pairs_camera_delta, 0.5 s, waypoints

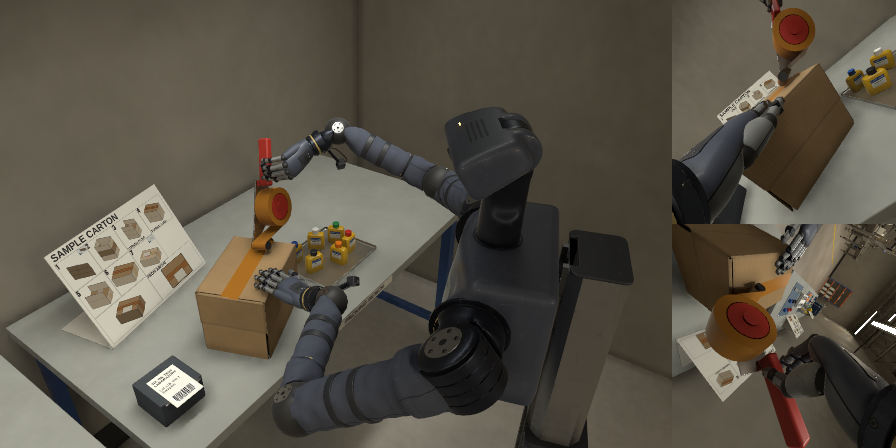R -188 -148 1551, -91 9 41, -22 74 -64, 1, tips 40 42 121, 22 66 128, 5 50 124, -12 52 119, -27 56 109. L -124 207 1450, -30 58 76, 64 71 -29, 30, tips 56 -104 74, 27 -143 97, 4 -153 102, -18 -145 97, -39 -123 85. Base. Camera 1088, -2 -84 -54

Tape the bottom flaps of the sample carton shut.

R: position x=-2 y=-17 z=-13 rotation rx=-0.4 ry=+0.1 rz=-0.2 grip=-1 thumb thumb_x=-17 thumb_y=+32 thumb_z=-16 index index_x=-3 index_y=-33 index_z=-13 middle middle_x=+0 middle_y=-8 middle_z=-4 ring ring_x=+0 ring_y=+0 ring_z=+0 little little_x=+0 little_y=+0 little_z=+0 | L: position x=+0 y=+2 z=+0 rotation rx=-1.6 ry=+0.9 rz=-1.3 grip=-16 thumb thumb_x=+0 thumb_y=+0 thumb_z=+0 index index_x=+0 index_y=+4 index_z=+4 middle middle_x=+1 middle_y=+6 middle_z=+7 ring ring_x=+1 ring_y=+3 ring_z=+3 little little_x=+0 little_y=+0 little_z=+0 | base forward=+0 left=+0 turn_left=+0.0
